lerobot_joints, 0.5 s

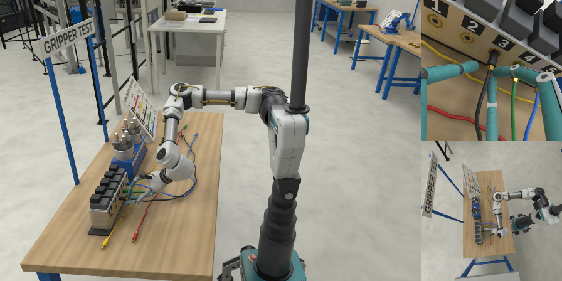R joints 97 12 -107 101 -139 90 16, 642 10 59, 74 -22 -64, -22 -97 7, 18, tips 0 -29 200, 7 4 199, -7 5 199. Torso joints 299. Base. Camera 386 1064 917, -6 -87 -49, -100 6 1
{"j1.pos": 96.9, "j2.pos": 12.2, "j3.pos": -106.6, "j4.pos": 100.6, "j5.pos": -138.7, "j6.pos": 90.4, "j7.pos": 16.3, "grip.pos": 10, "thumb_x.pos": 0.0, "thumb_y.pos": -29.2, "thumb_z.pos": 199.6, "index_x.pos": 7.1, "index_y.pos": 4.3, "index_z.pos": 199.0, "middle_x.pos": -7.4, "middle_y.pos": 4.6, "middle_z.pos": 199.3, "t1.pos": 299.1, "forward.pos": 0.0, "left.pos": 0.0, "turn_left.pos": 0.0}

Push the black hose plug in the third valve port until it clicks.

{"j1.pos": 102.7, "j2.pos": 14.8, "j3.pos": -105.3, "j4.pos": 108.3, "j5.pos": -135.4, "j6.pos": 88.8, "j7.pos": 8.3, "grip.pos": 10, "thumb_x.pos": 0.0, "thumb_y.pos": -29.4, "thumb_z.pos": 199.8, "index_x.pos": 7.3, "index_y.pos": 4.6, "index_z.pos": 199.1, "middle_x.pos": -7.4, "middle_y.pos": 4.3, "middle_z.pos": 199.2, "t1.pos": 299.2, "forward.pos": 0.1, "left.pos": -0.1, "turn_left.pos": 0.0}
